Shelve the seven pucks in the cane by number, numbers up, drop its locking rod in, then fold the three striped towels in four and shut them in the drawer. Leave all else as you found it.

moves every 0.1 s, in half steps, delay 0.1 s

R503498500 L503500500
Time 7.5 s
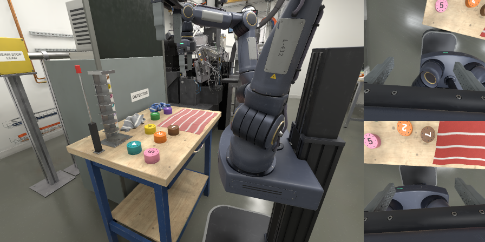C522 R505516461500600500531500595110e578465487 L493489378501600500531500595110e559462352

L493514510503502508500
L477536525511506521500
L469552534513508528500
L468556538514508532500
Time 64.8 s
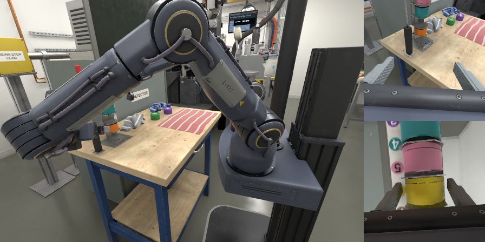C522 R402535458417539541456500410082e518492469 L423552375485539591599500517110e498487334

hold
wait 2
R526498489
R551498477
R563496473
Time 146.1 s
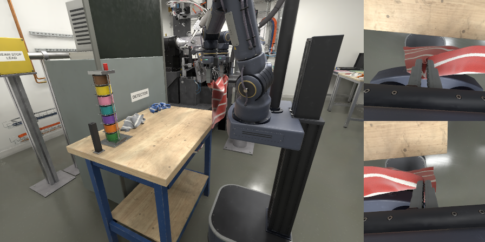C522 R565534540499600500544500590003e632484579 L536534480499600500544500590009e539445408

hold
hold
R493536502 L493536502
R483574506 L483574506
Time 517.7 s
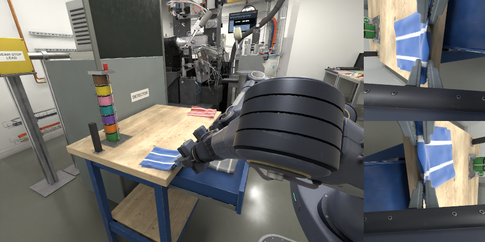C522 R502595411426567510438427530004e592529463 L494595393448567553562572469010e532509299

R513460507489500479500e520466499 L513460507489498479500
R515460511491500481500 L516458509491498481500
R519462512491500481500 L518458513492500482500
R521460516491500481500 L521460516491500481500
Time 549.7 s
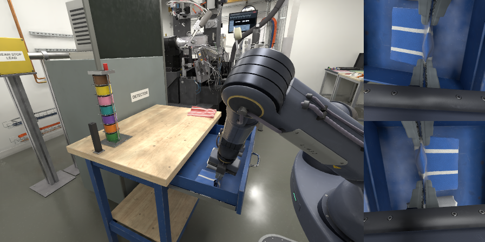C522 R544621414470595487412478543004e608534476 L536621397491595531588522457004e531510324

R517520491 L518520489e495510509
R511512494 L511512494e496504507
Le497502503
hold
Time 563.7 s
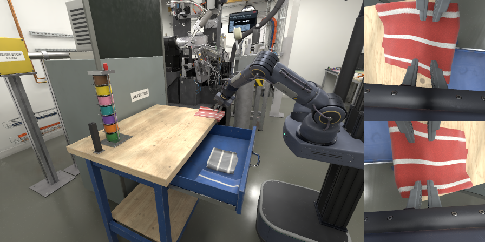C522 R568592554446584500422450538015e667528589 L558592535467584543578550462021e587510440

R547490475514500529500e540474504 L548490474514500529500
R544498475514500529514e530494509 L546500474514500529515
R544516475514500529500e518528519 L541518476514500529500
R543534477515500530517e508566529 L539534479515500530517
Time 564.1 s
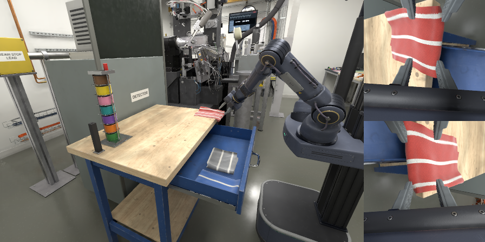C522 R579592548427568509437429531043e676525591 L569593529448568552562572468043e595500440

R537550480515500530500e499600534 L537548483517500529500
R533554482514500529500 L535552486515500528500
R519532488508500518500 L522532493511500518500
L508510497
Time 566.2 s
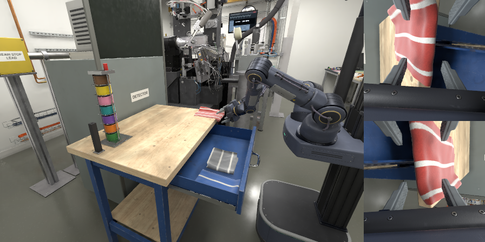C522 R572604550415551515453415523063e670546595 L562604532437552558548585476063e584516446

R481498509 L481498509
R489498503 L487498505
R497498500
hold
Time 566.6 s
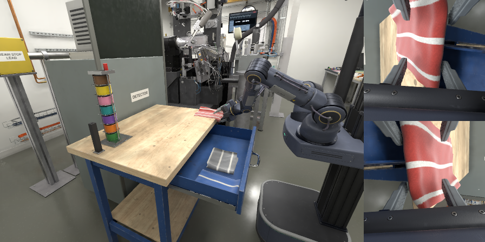C522 R567604552415551515453415523063e669545594 L558604534437552558548585476063e584517446

hold
hold
R503496497500500500491 L504496498501500501491
R506496497500500500482 L506494497501500501482
R506494497 L506496497
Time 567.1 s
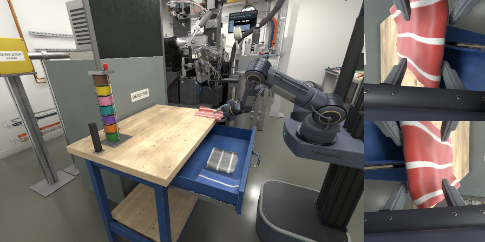C522 R568603552415551515453415524063e669545594 L559603533437551558547585477063e584517446

R506494497500500500473 L504496496500500500473
R506496497 L507496495
R506496497500500500477 L507494495500500500478
R506494497 L506494497
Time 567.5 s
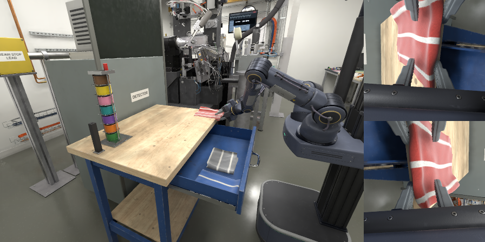C522 R569603551415551515453415524029e670545595 L560603533437551558547585476029e584517446

R506494497500500500491 L503494497500500500491
R506496497 L506496497
R504496496500500500491 L506496497500500500491
R505494494 L506494497500500500492
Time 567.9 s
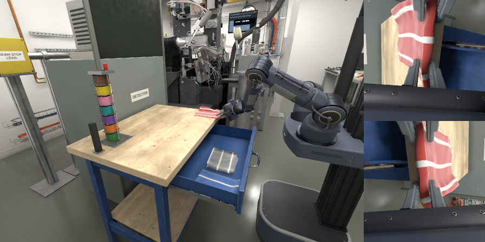C522 R570602551416551515453415524011e670544595 L561602533437551558547585476011e585516445

R506494497 L506494497
R504496498
hold
R503500497500500500495 L500500497500500500495
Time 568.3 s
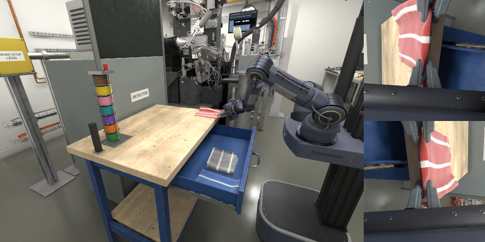C522 R570601551416551515453415524008e670543595 L561601532437551558547585476007e585515445

R503498497 L501498496
L503498497
hold
hold
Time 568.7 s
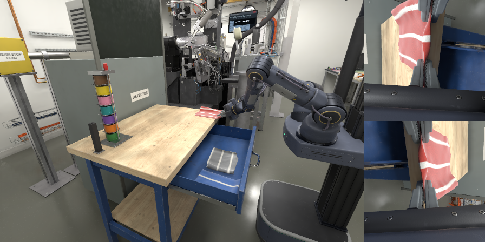C522 R570601550415551515453415524004e670543595 L561601532437551558547585476003e585515445

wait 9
R503484494495500490500 L501484493495500490500
R502468491492500479500 L502468489491500481500
R502460489490500475500e498418476 L504460487489500476500
R502460489488500475500e500424473 L504462487488500475500
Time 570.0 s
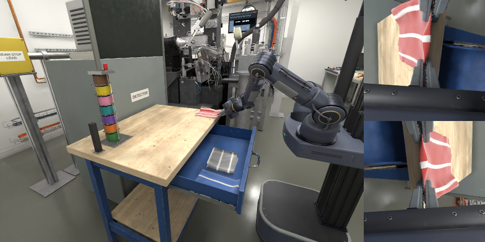C522 R570597549421560512445421527003e670531591 L561597531442560556555579473003e591506442

R504462487488500478500 L502462489488500475500
R504460487488500478500 L502460486488500478500
R501462484489500479500 L501460484491500481500
R499462480492500482500 L499462480492498482500
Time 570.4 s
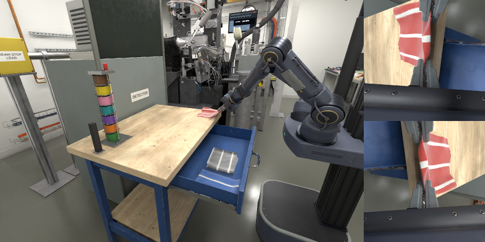C522 R571589547432573506432434534003e670518585 L562589528454573550567566466003e601494440

R498460476492500482500 L496462475492498482500
R497458470491500483500 L497460470491500483500
R497460468492500485500 L497460468492502485500
R497460468494500486500 L497460468492500485500
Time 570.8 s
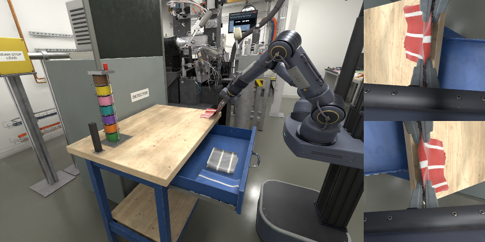C522 R570580541442582502425446537003e667514581 L561580523463581545575555463003e601493430

R496458466494500486500 L496460466492500485500
R494458468494500486500 L496460466494500486500
R494458465492500488500e472502483 L497458465495500487500
R496460466494500489500e472502483 L496460466494500489500
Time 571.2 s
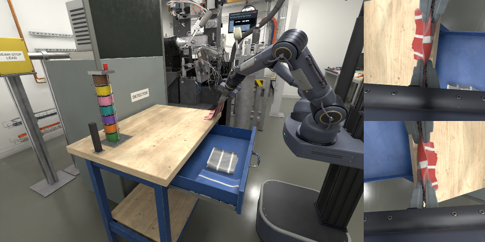C522 R569573535450587498420455539003e664512578 L560572517471586541580546461003e601493424

R496458466494500489500e471498479 L494460465492500488500
R496458466494500486500e468496476 L494460465494500486500
R494464465494500486500e465500473 L494464465494500486500
R491468462494500486500 L491468462491500486500
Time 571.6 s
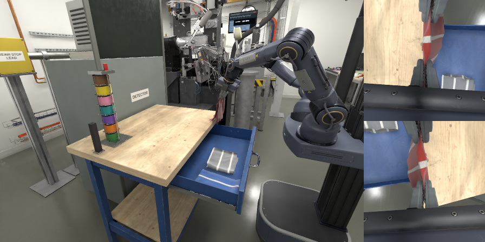C522 R567564528458591493416464541003e658512574 L558564510479590538584536459003e602492418

R489494468494500486500 L489494465492500488500
R488520475494500489500 L488520475494500489500
R488540486 L488540486497500492500
R493546499 L491548498
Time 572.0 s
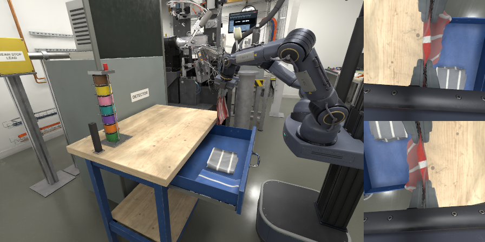C522 R565562521468594489413475542003e650514569 L556562502488594533587526457003e601494416

R494550503500500500500 L494552503
R496552504e486528509 L494552503
R493552505 L494550503
R494550503 L494550503
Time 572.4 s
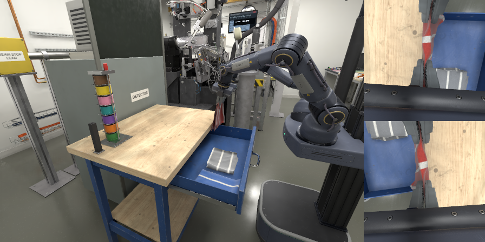C522 R562575521468594489413476543003e647519570 L553575503490594533587524457003e595499418

R494550503 L494552503
R496546504 L494546503
R497528503 L496528502
hold
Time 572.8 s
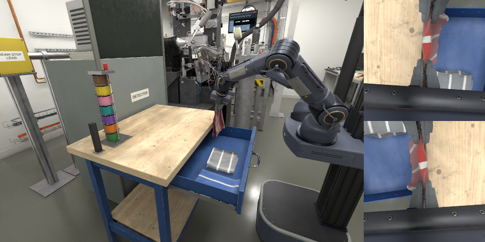C522 R561585522468594489413476542003e645523571 L552585503490594533587524457003e592502419

R503498500
hold
L503498500
hold
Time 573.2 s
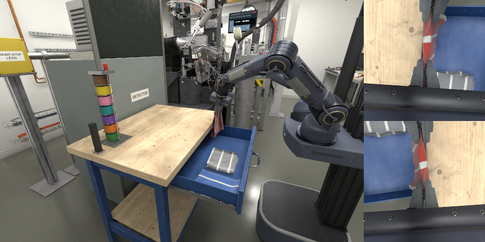C522 R561586522468594489413476543003e645523571 L552586504489594533587525457003e592502420

hold
hold
hold
R503498503
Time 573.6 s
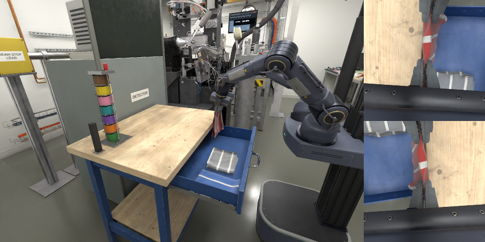C522 R561586522468594489413476543003e645523571 L552586504489594533587525457003e592502420

hold
R503498500
hold
hold
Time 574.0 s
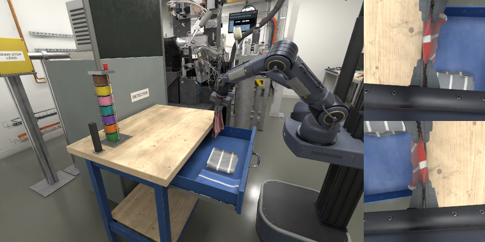C522 R561586522468594489413476543003e645523571 L552586504490594533587525457003e592502420

hold
hold
hold
hold
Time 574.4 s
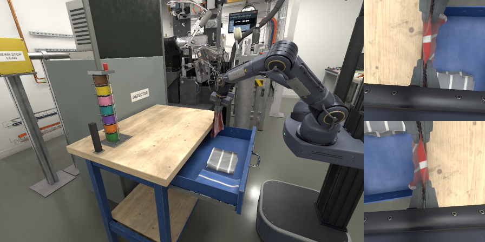C522 R561586522468594489413476543003e645523571 L552586504490594533587525457003e592502420

hold
hold
hold
hold
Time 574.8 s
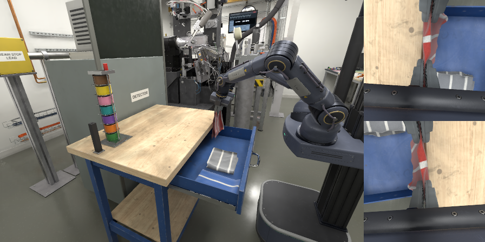C522 R561586522468594489413476543003e645523571 L552586504490594533587525457003e592502420

hold
hold
hold
hold
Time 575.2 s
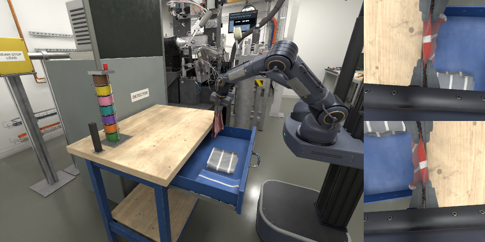C522 R561586522468594489413476543003e645523571 L552586504490594533587525457003e592502420

hold
hold
hold
R499512501 L497512500499500501500
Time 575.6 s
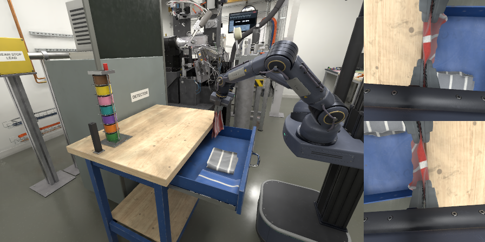C522 R561586522468594489413476543003e645523571 L552586504490594533587525457003e592502420

R496526502500500503500e492520503 L494526500500500503500
R493532502502502504500e492522503 L493532502
R496530502 L496532499502500504500
R506526497501500501500 L505526494
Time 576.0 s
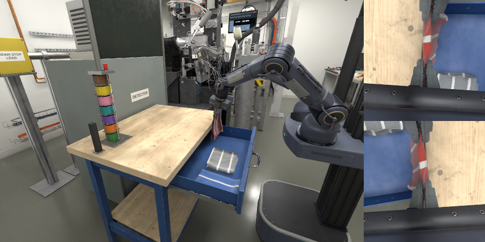C522 R559592522466594490414474543003e644526572 L550592504488594533587526457003e590504421

R517520491501500501500 L515520489
R524512489 L522512488
R526508486 L525508488
R528508487 L526508486
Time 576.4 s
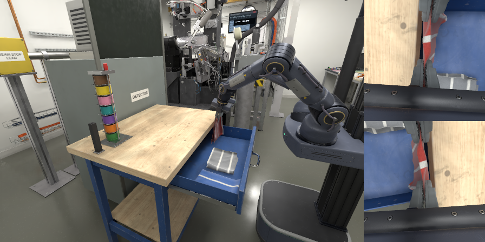C522 R563596520466593490414473543003e645526572 L554596502487593533586527458003e591503420

R526508489 L526508486
R526508489 L526506486
R526506486 L526506486
R526508486e505502507 L528510485
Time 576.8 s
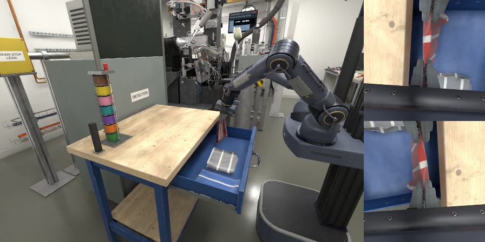C522 R568598518466593490414473543003e646525573 L559598499487593533586527458003e593502419

R526510486 L526510486e502498491
R528514487 L525512488
R526516489 L525516488
R524516489499498499500 L525518488499502499500
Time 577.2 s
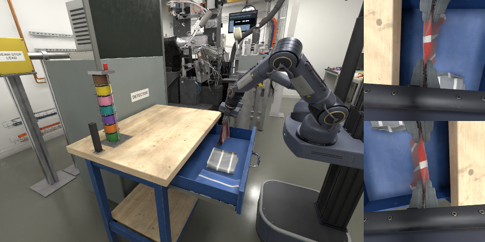C522 R574601515466593490414473543003e647524573 L565601496487593533586527458003e594500417

R524516489 L524516489
R517510494499500499500 L515510492499500499500
hold
hold
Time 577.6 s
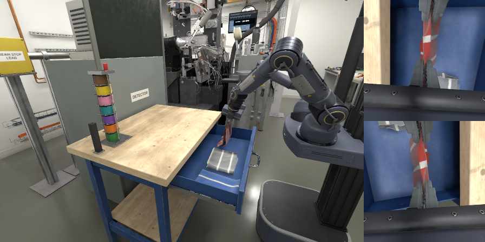C522 R577604513466594489414474543003e647524574 L568604495488594533586526457003e595500417

hold
hold
hold
hold
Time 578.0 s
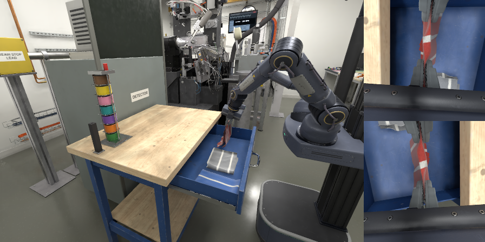C522 R577604513466594489413474543003e647524574 L568604495488594533586526457003e595500417

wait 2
R508510497 L510510495
R515520492500500497500 L515520492499500499500
R519522491 L517524491
R519522491 L519524491500500497500
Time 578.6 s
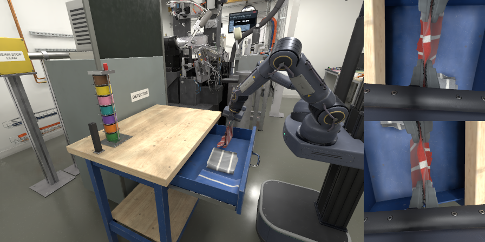C522 R579607512467594489413475543003e647525574 L569606494488594532587526457003e594500418

R521524492499500499500 L521524489
R519524491 L519524491499500499500
R518522492 L518522492499500499500
R521522492500500497500e494516503 L519522491
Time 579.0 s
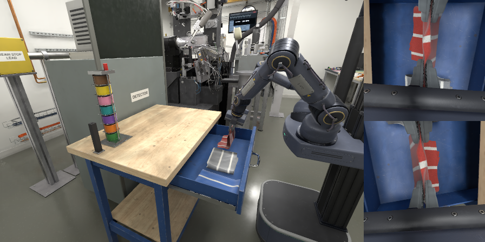C522 R583613510468594489413476543003e646527574 L574613492490594532587524457003e593501420

R519522491 L519524491499500499500
R519524491499500499500 L519524491
R519524491499500499500 L519524491499500499500
R518522492 L517522491500500497500
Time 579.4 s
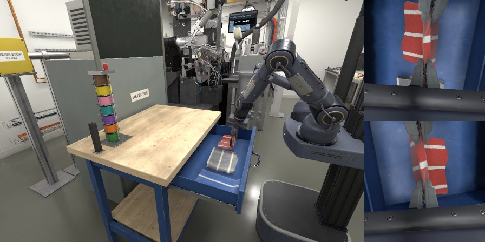C522 R586617508469594488413477543003e645529574 L577617490490594532587523457003e593501423

R520524494500500497500 L518524492
R519524491 L519524491499500499500
R519522491499500499500 L519524491497500497500
R518520492 L517522491
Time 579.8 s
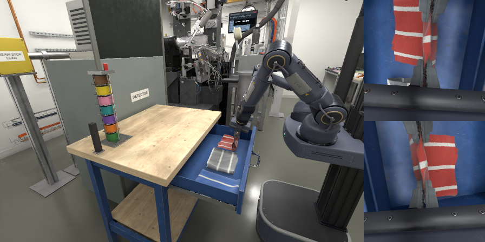C522 R590623506471595488413479543003e643531573 L581623488492595531587522457003e592501427

R513514495 L511512494
hold
L504500498
hold
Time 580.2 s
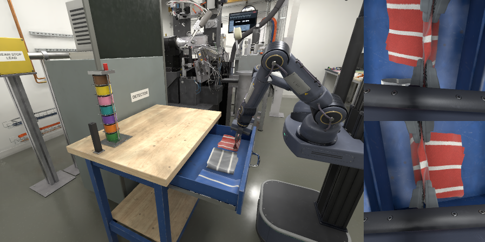C522 R592625505471595487412479543003e642533573 L582625487493595531588521457003e592502430

hold
hold
R508498497498500496515 L507500495497500497514
R515500492497500492521 L515502492495500493520
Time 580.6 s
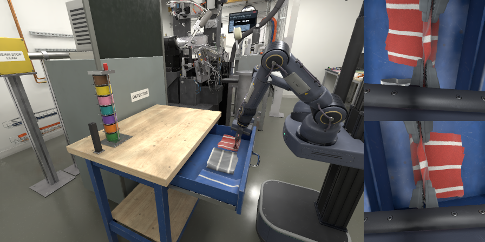C522 R592625505471595487412479544003e642533573 L583625487493595530588520456003e592501431

R518502492497500492500 L518502492497500492500
R518500492495500493500 L518500492497500492500
R517500491494500492500e502514507 L518500492495500490500
R515498492494500489500 L518500492495500490500
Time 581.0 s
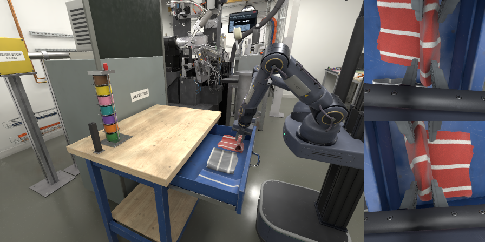C522 R595626504477596484411486544024e643533574 L586626485499596527589514456023e591504427

R517500494494500489500 L515500492494500489500
R517500491494500489500 L515498492494500489500
R517498491494500489500 L518498492494500489500
R515498492495498490500 L517500494495500490500
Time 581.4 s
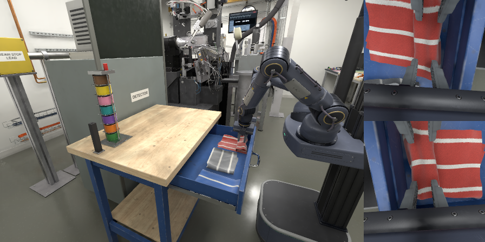C522 R599626502485597480411496545024e643535575 L589626484507597523590504456023e588506422

R511500497 L510500495
R504500498500500497500 L504498498500500497500
hold
R501498499
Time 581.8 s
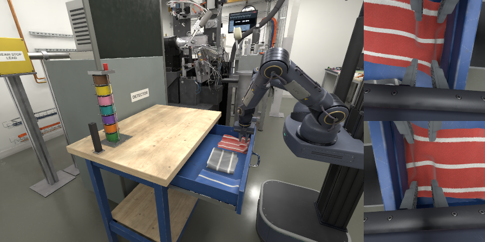C522 R600626501490597478410500544024e643536575 L591626483511597522590500456023e587508421

hold
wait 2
R502474510502500504500 L486502515496500502500
R504448517503500506500 L470504530492500506500
R504438520503500506500e532462513 L463504534489500506500
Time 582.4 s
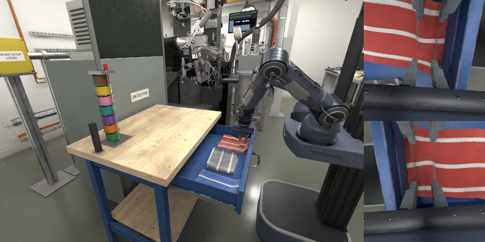C522 R600624502488597479410499544024e644534576 L590626484511597521590500456023e587509422

R502440518503500508500e532466513 L465504533490500505500
R504440517503500508500 L465504533490500505500
R506440520503500506500 L466506534490500505500
R517448529 L479512532492500506500
